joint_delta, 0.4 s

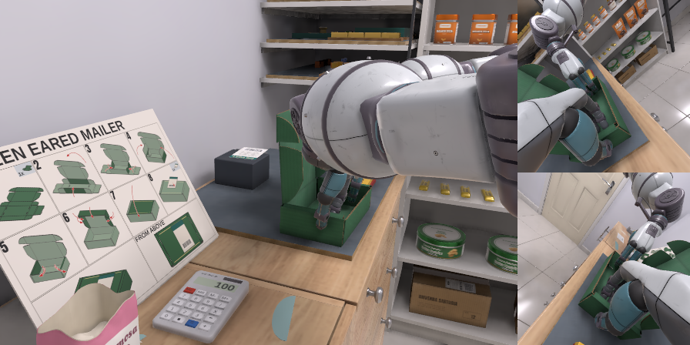R joints 78 47 -75 97 92 -54 -55, 678 -121 53, 15 0 -99, -2 100 0, 22, tips 21 36 153, 30 79 155, 6 79 154. L joints 86 43 -85 97 90 -51 -46, 684 76 64, 15 5 -99, 0 100 5, 23, tips 22 -37 151, 30 -79 153, 6 -82 153. Torso joints 512. Base. Camera 466 859 422, 40 -86 -31, -90 -43 1

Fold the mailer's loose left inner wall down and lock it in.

R500500500500501500499496t501503499i500501500m500500500 L503495490497478492515477t501485496i500512498m500506499 B500500500
